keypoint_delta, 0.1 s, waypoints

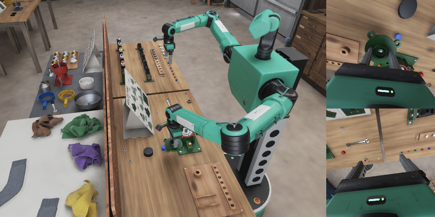R 41 789 1567, 0 100 0, -22 0 98, 110. L 63 961 920, 1 100 0, -31 1 95, 47. Base. Camera 1083, 0 62 78, 100 -1 0

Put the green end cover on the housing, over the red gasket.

R501500499499500501499500501 L538479560501498494492500512 B500499500
